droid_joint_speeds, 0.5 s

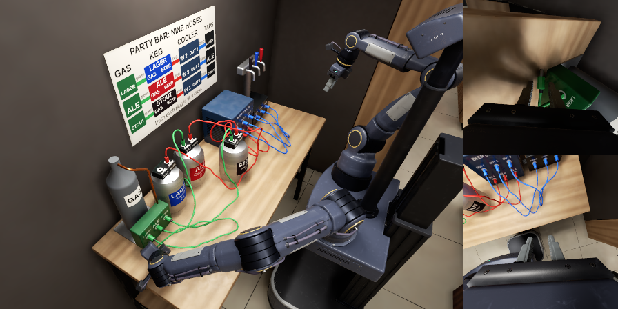R joints 44 -30 22 108 -4 78 -13, 276 -331 1163, 25 -5 -97, -21 -98 0, 31. L joints 57 59 24 57 18 45 19, 596 520 811, 63 -38 -68, 75 6 66, 31. Torso joints 500. Base. Camera 106 814 1759, 36 -64 -68, -86 -50 1

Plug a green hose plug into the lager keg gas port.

[0.00, 0.00, 0.00, 0.00, 0.00, 0.00, 0.00, 0.72, 0.00, 0.00, 0.00, -0.01, 0.00, 0.01, 0.00, 0.98, 0.000, 0.000, 0.000, 0.000]
